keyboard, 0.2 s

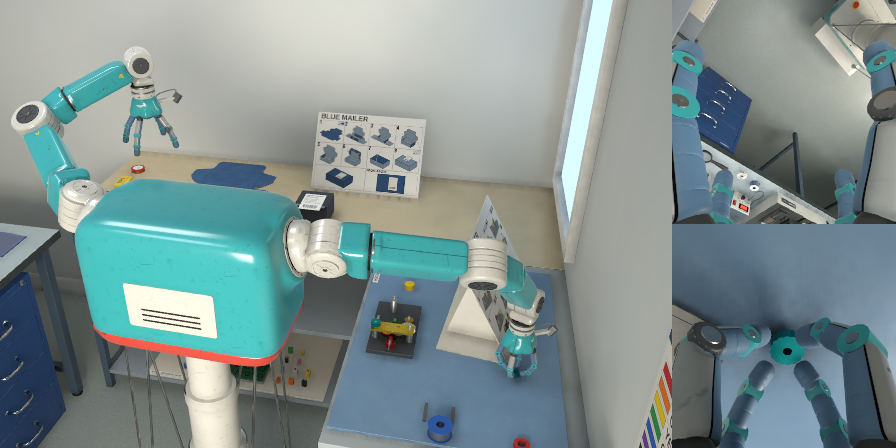R 445 1145 1281, 0 100 0, -52 0 -86, 29, tips 0 -22 122, 20 0 122, 0 20 122, -20 0 122. L -497 689 1665, 0 100 0, 97 0 -24, 126, tips 0 73 123, 73 0 123, 0 -73 123, -73 0 123. Base. Camera 1175, 0 49 87, 100 0 0

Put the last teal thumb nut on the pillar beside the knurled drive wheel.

R> f4 z5
